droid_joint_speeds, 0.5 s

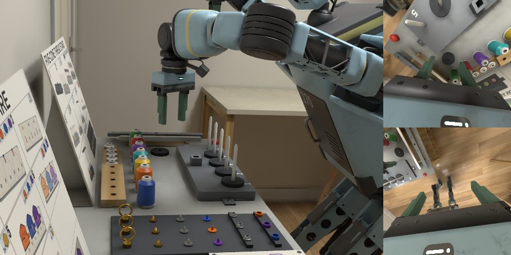R joints 160 34 -90 100 -52 105 -109, 406 -148 336, 0 0 -100, 0 -100 0, 110. L joints 138 28 -107 94 -73 82 13, 526 130 104, -2 0 -100, 75 66 -1, 58. Torso joints 382. Base. Camera 573 1288 383, -8 -96 -25, -100 7 7

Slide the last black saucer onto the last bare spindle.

[0.00, 0.00, 0.00, 0.00, 0.00, 0.00, 0.00, 0.00, -0.10, -0.14, -0.03, -0.24, -0.03, -0.04, -0.10, 0.47, 0.000, 0.000, 0.000, 0.000]
